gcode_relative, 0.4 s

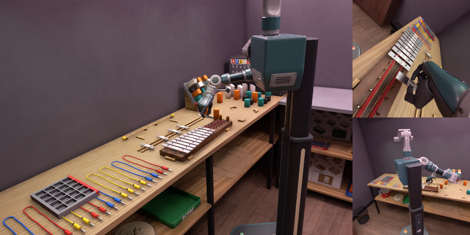R 282 -394 88, 9 -8 -99, 66 75 0, 8, tips 18 30 107, 18 63 108, 7 45 63, -10 42 56, -22 41 51. Base. Camera 483 1197 670, -1 -94 -34, -100 4 -6

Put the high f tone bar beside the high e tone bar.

G91 G1 X-10.3 Y56.9 Z-10.6 A0.0 B0.0 C0.0 S0.0
